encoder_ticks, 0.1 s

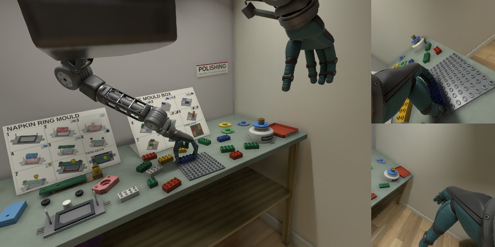R joints 85 51 -97 142 42 -88 94, 389 -113 353, 0 0 -100, 100 0 0, 96, tips 15 -12 123, 21 106 124, 4 106 125, -13 107 122. L joints -34 52 -24 116 -13 -35 63, 282 293 25, 1 0 -100, -100 8 -1, 58, tips 15 -8 124, 23 -81 126, 6 -81 125, -10 -43 56. Torso joints 610. Base. Camera -63 -375 430, 45 84 -32, 86 -50 -9
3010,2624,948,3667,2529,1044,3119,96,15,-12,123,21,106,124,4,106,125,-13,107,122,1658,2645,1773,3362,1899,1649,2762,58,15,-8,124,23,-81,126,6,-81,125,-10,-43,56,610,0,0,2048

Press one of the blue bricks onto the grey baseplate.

3011,2624,949,3668,2531,1043,3119,96,15,-12,123,21,106,124,4,106,125,-13,107,122,1660,2648,1772,3367,1905,1640,2759,59,15,-6,124,23,-83,125,7,-83,125,-10,-42,56,610,0,0,2048
